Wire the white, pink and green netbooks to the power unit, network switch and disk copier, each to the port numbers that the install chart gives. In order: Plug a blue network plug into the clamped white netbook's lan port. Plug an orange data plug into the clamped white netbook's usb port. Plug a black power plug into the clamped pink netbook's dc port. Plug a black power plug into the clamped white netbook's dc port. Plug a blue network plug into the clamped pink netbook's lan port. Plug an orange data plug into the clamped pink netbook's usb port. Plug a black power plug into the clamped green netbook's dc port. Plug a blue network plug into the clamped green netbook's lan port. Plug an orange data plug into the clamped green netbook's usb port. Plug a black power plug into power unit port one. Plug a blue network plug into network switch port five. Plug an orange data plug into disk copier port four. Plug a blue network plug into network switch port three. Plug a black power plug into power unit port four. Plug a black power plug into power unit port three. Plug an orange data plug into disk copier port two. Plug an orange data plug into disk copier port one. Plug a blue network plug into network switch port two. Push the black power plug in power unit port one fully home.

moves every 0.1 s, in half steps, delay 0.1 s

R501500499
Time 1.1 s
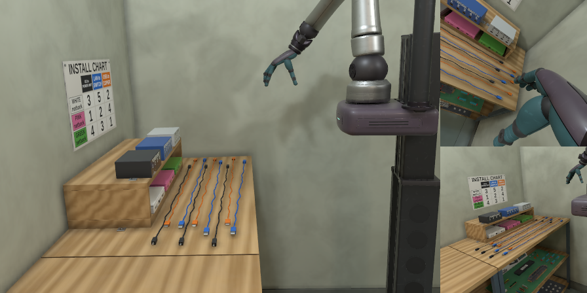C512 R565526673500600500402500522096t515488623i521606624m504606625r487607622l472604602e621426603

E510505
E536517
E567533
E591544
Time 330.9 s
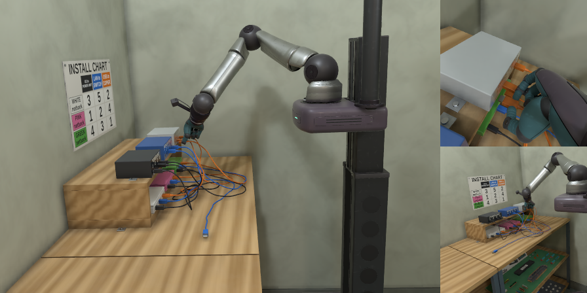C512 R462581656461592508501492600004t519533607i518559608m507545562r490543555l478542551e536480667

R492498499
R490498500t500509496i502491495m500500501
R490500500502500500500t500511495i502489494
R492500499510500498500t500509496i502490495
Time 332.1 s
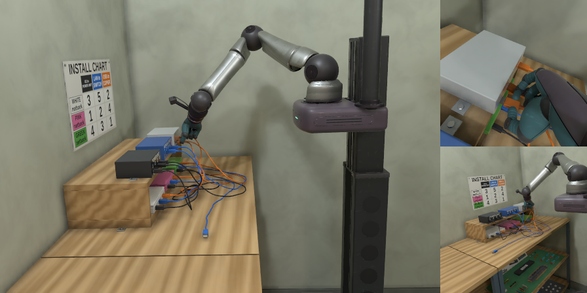C512 R460581657460592502501498600004t517533607i519559608m507545563r490543555l478542551e538480669

Re484508490
hold
hold
hold
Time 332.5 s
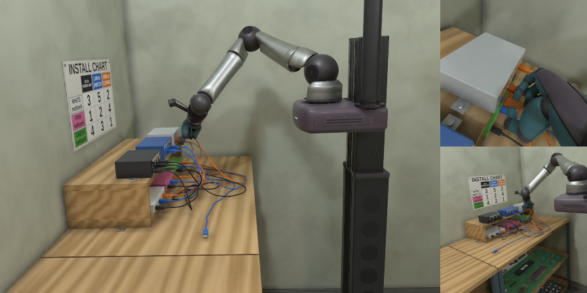C512 R460581656461592508501491600004t518533607i518559608m507545563r490543555l478542551e535481667

R498498500500502502500
R496496499500506502500t504525484i505478484r500500501l501499501
R493496497501508504500t505530478i507474478
R491496497502510502500i507473478
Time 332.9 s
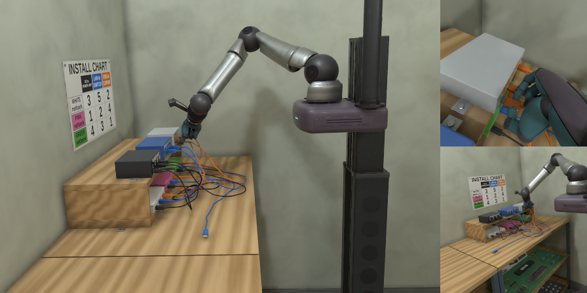C512 R460581656461592509502491600004t518533607i518559608m507545563r490543556l478542551e535481667

R490498498503508504500t505531477i507472477
R488498500503508504500
R486498500503508504500
R484498498502510502500
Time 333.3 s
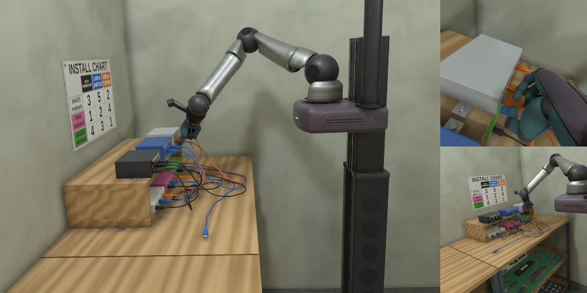C512 R460581656460591512507490599004t517534607i518560608m507545563r490543556l478541551e533482666

R482498499500510502500
R484498498500510502500
R484498498500508500500
R484498498500508500500t508528479i508470475r499500499l500500499
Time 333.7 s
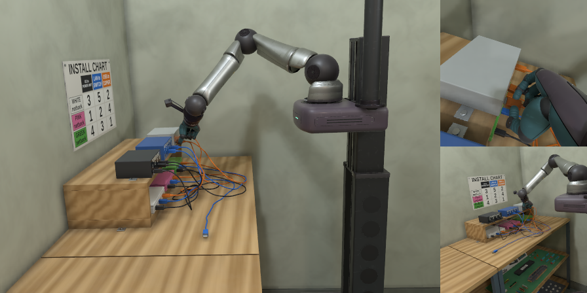C512 R459581656460590515513490599003t515535606i518561609m507545563r490543556l478541551e531483664

R484498498
hold
hold
hold
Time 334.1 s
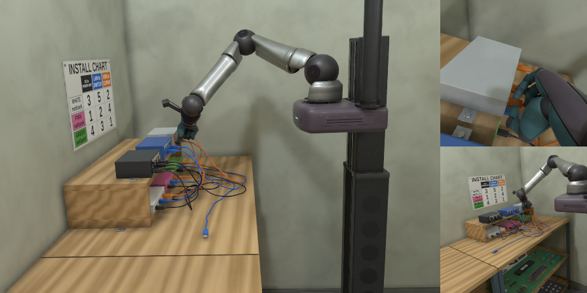C512 R457581656461591516516490598003t516536606i518562609m507545563r489543556l478541551e529484663

R492500499500500502500
R490500500498500502500
R490500500498502502500
R490500500496502503500
R490500500497502505500
